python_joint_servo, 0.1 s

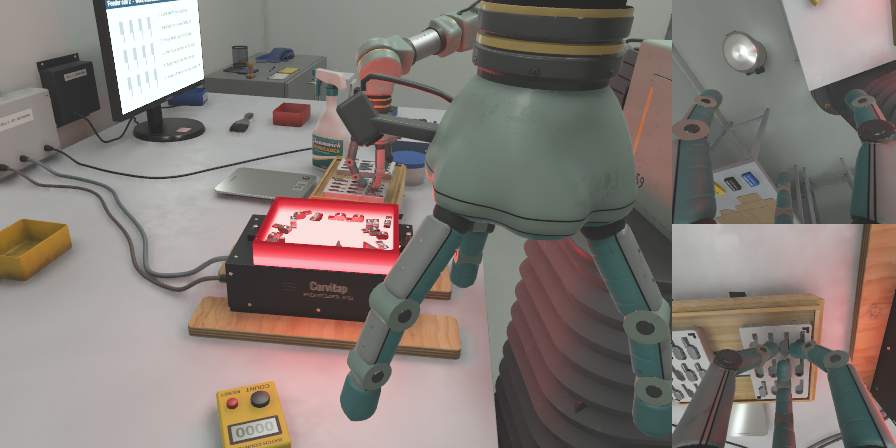R joints 114 65 -123 107 -111 91 144, 446 -392 111, 0 0 -100, 67 74 0, 15, tips 0 -16 147, 13 8 147, -13 8 147. L joints 135 65 -110 105 -117 135 -100, 399 389 327, 0 0 -100, 0 -100 0, 142, tips 0 82 147, 71 -41 147, -71 -41 147. Torso joints 311. Base. Camera 477 626 517, 4 -89 -45, -100 -5 2
right.servo_j([1.986, 1.127, -2.155, 1.862, -1.932, 1.580, 2.507])
right.gripper.move(0.015)
right.move_thumb(0.000, -0.016, 0.147)
right.move_index(0.013, 0.008, 0.147)
right.move_middle(-0.013, 0.008, 0.147)
left.servo_j([2.362, 1.136, -1.922, 1.827, -2.036, 2.348, -1.753])
left.gripper.move(0.142)
left.move_thumb(0.000, 0.082, 0.147)
left.move_index(0.071, -0.041, 0.147)
left.move_middle(-0.071, -0.041, 0.147)
torso.move(0.311)
base.move(0.000, 0.000, 0.000)

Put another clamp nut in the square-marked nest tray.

right.servo_j([2.001, 1.126, -2.153, 1.865, -1.930, 1.596, 2.501])
right.gripper.move(0.018)
right.move_thumb(0.000, -0.017, 0.147)
right.move_index(0.014, 0.009, 0.147)
right.move_middle(-0.015, 0.009, 0.147)
